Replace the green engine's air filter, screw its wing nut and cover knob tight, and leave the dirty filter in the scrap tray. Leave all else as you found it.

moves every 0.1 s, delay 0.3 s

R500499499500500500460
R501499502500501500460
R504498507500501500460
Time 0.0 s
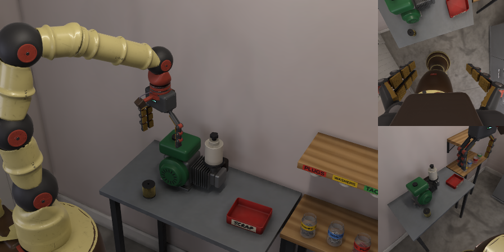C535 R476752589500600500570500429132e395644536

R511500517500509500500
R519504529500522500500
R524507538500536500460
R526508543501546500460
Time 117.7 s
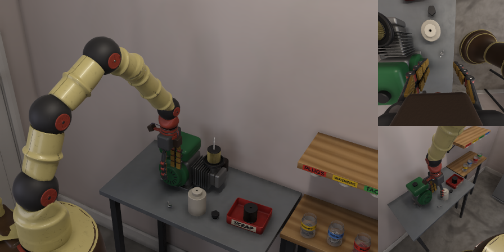C535 R479829638499600499441499419070e436679588

R501533499501503499500
R500519499
R500506500
hold
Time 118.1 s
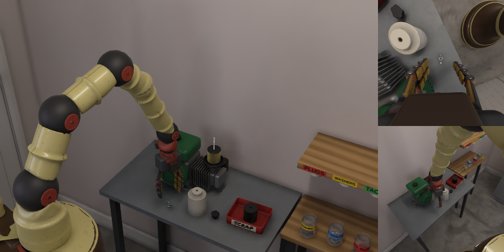C535 R478850637499600499415499448070e442694596

Re507502505
hold
hold
R500504499500501500464
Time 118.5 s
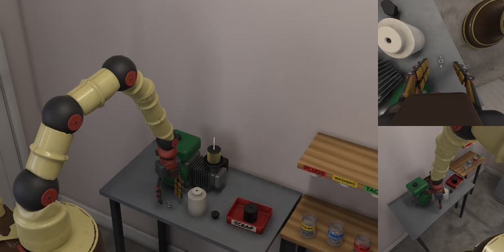C535 R478858638500600500414500449070e444698598

R500511498
R500517498
R500518499
R500514499
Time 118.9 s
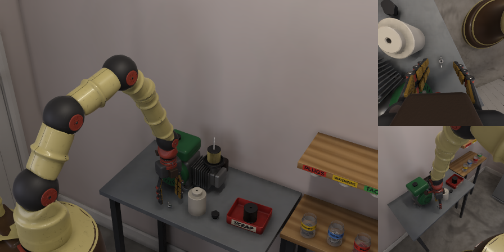C535 R478859638500600500414500449070e444698599

R500509498
R500503499
hold
hold
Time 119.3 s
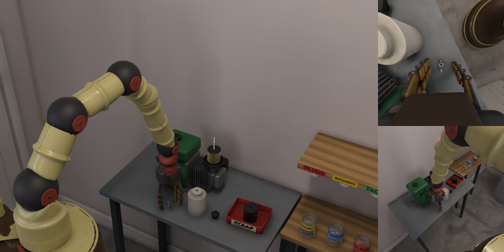C535 R478867637500600499414500449057e447704601

hold
R500499499500500500473
hold
R500498499
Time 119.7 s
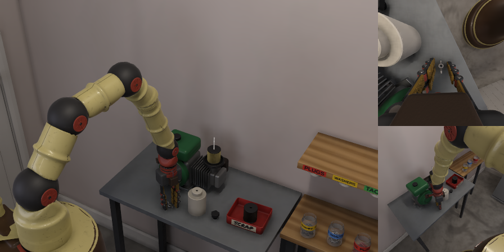C535 R478868637500600500414500449034e447705602

hold
hold
hold
hold
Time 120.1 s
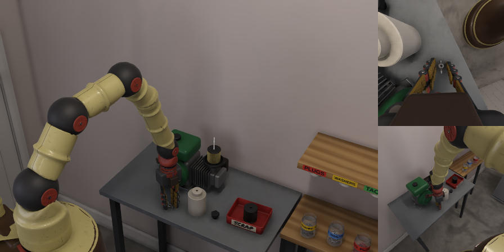C535 R478868638500600500414500450026e447705602

hold
hold
hold
R500497498
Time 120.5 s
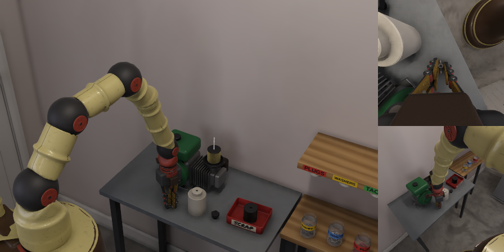C535 R478868638500600500414500449014e447705602

R500491498
R500483499501498500500
R501468500501489501500
R501457499500477501500
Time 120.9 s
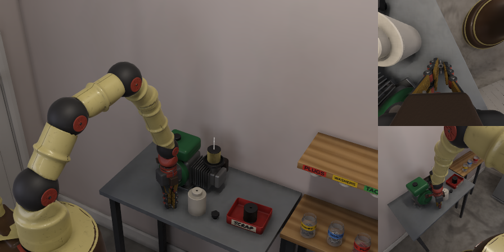C535 R478868637500600500414500449013e447705602

R502454500499463500500
R503457500499451500500
R505459502500446500500
R506460502500446501500
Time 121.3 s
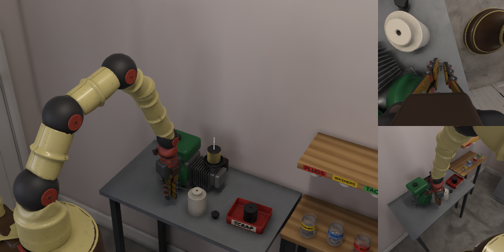C535 R478854638500600501428500430013e444696597

R507461502499446501500
R508461503499446500500
R509462504500446500500
R510463505500447500500
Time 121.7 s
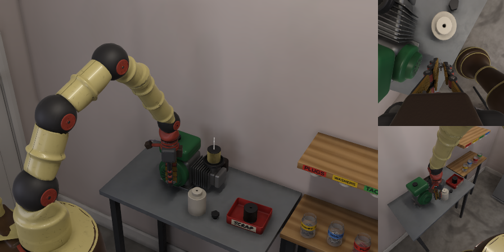C535 R480839638500600500489501401013e439685591

R512463505500447500500
R513464505500446500500
R514464506500446500500
R515466507500446500500
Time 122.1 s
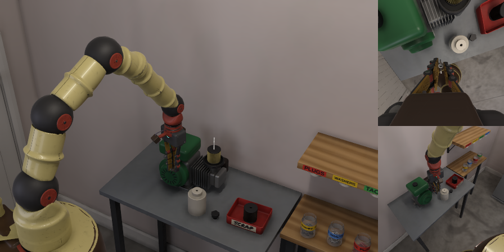C535 R484821641500600500572500430013e436677587

R517466509500446500500
R519468509500446500500
R521469510500447500500
R522471510500447500500
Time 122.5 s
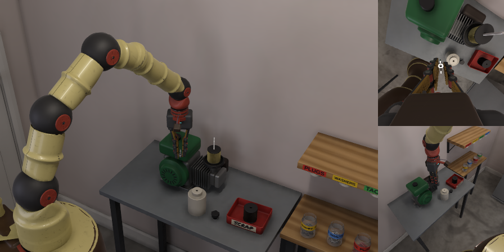C535 R491806644500600500600500504013e434672583

R525473511501446500500
R526476512501446500500
R528480514501446500500
R530485515500446499500
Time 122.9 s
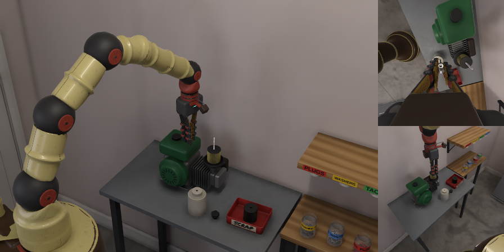C535 R499795648500600500574500567013e436672583

R532494515500447499500
R532503515501450499500
R525516512501461500500
R516524507501475500500
